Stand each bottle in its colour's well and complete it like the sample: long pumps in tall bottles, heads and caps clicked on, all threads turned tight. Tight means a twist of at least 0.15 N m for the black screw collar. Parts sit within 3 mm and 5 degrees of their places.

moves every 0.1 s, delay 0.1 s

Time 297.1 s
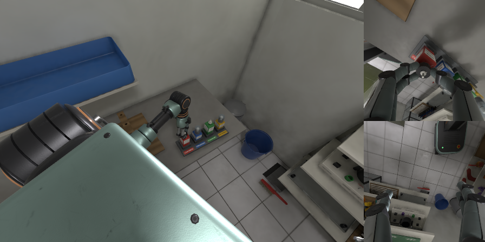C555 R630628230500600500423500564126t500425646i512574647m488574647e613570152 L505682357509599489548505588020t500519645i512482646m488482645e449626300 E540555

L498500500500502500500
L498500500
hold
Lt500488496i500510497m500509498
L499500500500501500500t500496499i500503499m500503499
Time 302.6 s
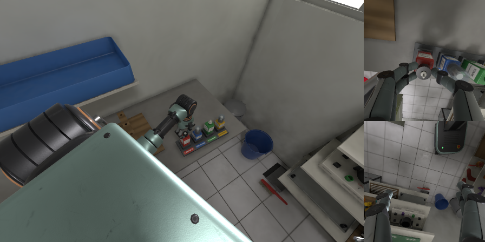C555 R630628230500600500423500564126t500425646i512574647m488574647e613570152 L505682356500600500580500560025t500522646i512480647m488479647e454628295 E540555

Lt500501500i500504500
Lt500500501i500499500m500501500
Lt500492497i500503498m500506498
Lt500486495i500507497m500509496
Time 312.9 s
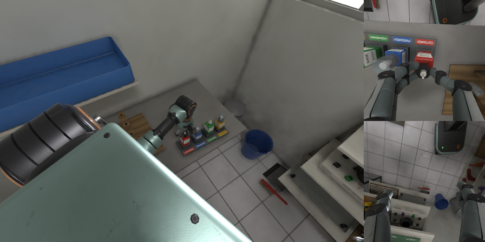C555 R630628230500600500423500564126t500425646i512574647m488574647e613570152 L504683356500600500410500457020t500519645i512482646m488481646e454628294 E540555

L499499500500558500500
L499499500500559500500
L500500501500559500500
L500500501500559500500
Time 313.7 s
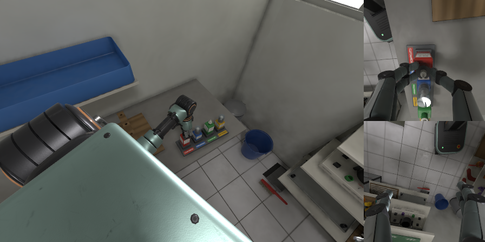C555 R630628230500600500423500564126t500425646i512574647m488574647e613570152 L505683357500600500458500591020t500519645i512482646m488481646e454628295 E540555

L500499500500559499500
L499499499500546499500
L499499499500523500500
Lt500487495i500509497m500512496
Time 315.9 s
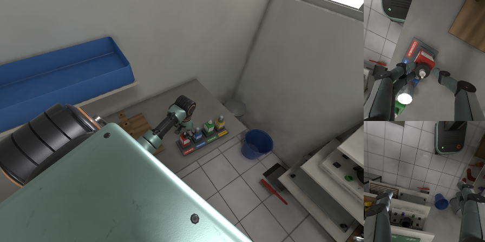C555 R630627230500600500423500564126t500425646i512574647m488574647e613570152 L504683356500600500411500546033t500526645i512475646m488475647e454628295 E540555

L498500498500442500500
L499500498500441499500
L499499499500441499500
L499499499500441500500
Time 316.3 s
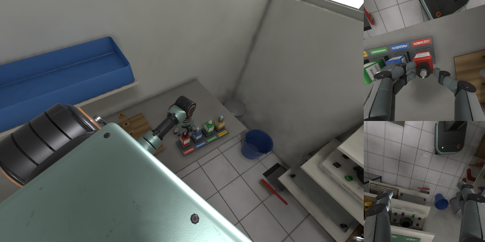C555 R630628230500600500423500564126t500425646i512574647m488574647e613570152 L504683356501600501407501464033t500526645i512475646m488475647e453629294 E540555

L499499499500441500500
L500500499500441500500
L500500499500442500500
L500499500500441499500
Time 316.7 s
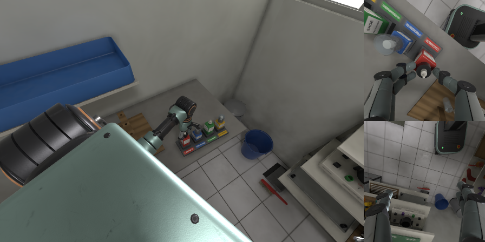C555 R630628230500600500423500564126t500425646i512574647m488574647e613570152 L505683356500600501465500406033t500526645i512475646m488475647e454629294 E540555

L499499500500441499500
L499499500500440499500
L499499500500441500500
L500499500500441500500
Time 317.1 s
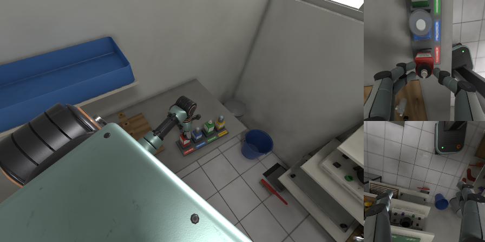C555 R630627230500600500423500564126t500425646i512574647m488574647e613570152 L505683356500600501547500412033t500526645i512475646m488475647e454629294 E540555

L500500500500441500500
L500500500500440499500
L499499501500441499500
L499499501500441500500
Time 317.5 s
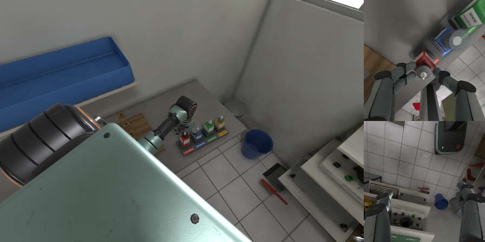C555 R630628230500600500423500564126t500425646i512574647m488574647e613570152 L505683356500600500597500477033t500526645i512475646m488475647e455629294 E540555

L499499501500453500500
L499499500500475500500
hold
hold
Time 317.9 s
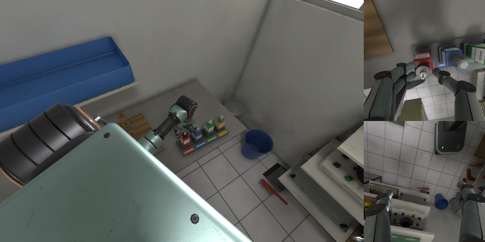C555 R630627230500600500423500564126t500425646i512574647m488574647e613570152 L505683356500600500595500530033t500526645i512475646m488475647e455629294 E540555

Lt500496500i500504500m500505500
Lt500488500i500512500m500511500
Lt500495499i500504499m500505499
Lt500501500i500502500m500501499
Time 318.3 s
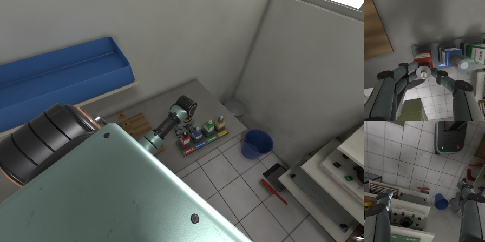C555 R630627230500600500423500564126t500425646i512574647m488574647e613570152 L505683356500600500596500530023t500520646i512481647m488480648e455629294 E540555

Lt500492497i500505498m500508497
Lt500482494i500512497m500514496
Lt500475489i500518493m500520493
hold
L499499499500504499500
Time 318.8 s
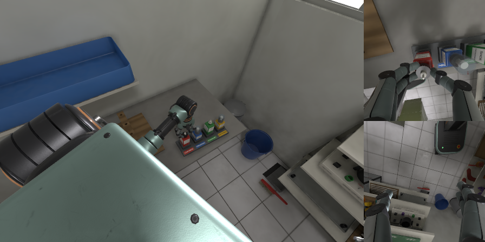C555 R630628230500600500423500564126t500425646i512574647m488574647e613570152 L505683356500600500596500529020t500519645i512482646m488481647e455629294 E540555

L499499499500523499500t500478490
L499499499500545500500
L499500499500557500500
L499500499500557500500
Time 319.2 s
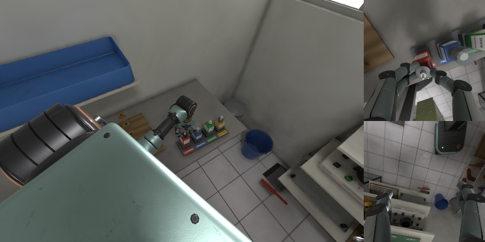C555 R630627230500600500423500564126t500425646i512574647m488574647e613570152 L505683356500600500600500508019t500518645i512483646m488481647e455629294 E540555

L498500499500558500500
L498499498500558500500
L498499499500558499500
L498499499500558499500
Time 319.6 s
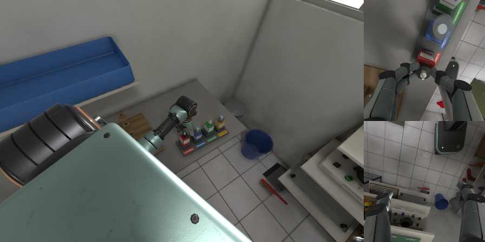C555 R630628230500600500423500564126t500425646i512574647m488574647e613570152 L505683356500600500566500425019t500518645i512483646m488481647e454629294 E540555

L497500499500558500500
L497500499500558500500
L498500500500559500500
L498500500500558500500
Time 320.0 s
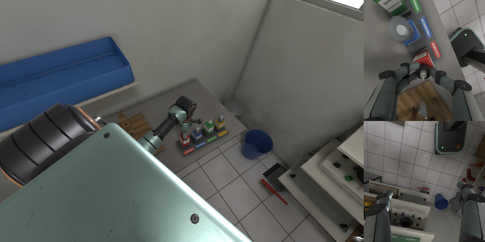C555 R630627230500600500423500564126t500425646i512574647m488574647e613570152 L505683355500600500499500400019t500518645i512483646m488481647e454629294 E540555

L498500500500558500500
L498500500500558500500
L498499501500558500500
L498499501500559500500
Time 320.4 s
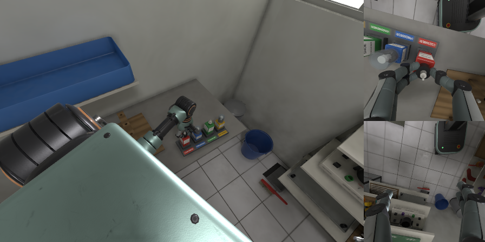C555 R630628230500600500423500564126t500425646i512574647m488574647e613570152 L504684356500600500419500441019t500518645i512483646m488481647e454629294 E540555

L499499501500558499500
L499500501500558499500
L499500500500558500500
L499499500501555500500
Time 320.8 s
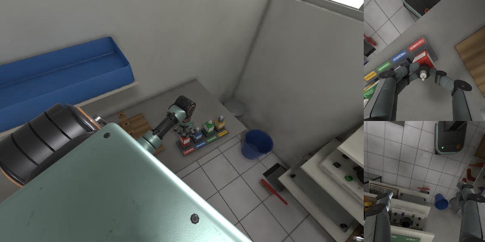C555 R630628230500600500423500564126t500425646i512574647m488574647e613570152 L504684356501600500402501521019t500518645i512483646m488481647e453628295 E540555

L500499500501542500500
L499499500500525500500
L499499500500517500500
L499499501500515500500
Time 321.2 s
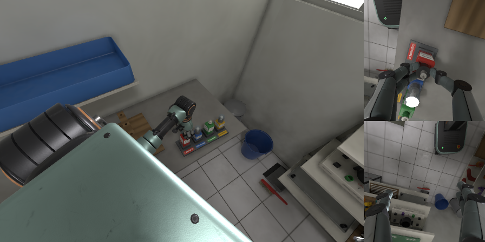C555 R630628230500600500423500564126t500425646i512574647m488574647e613570152 L504684356500600500429500571019t500518645i512483646m488481647e454628295 E540555

L499500500500515500500
L499499500500515500500
L499499500500512500500
L499499500501508500500
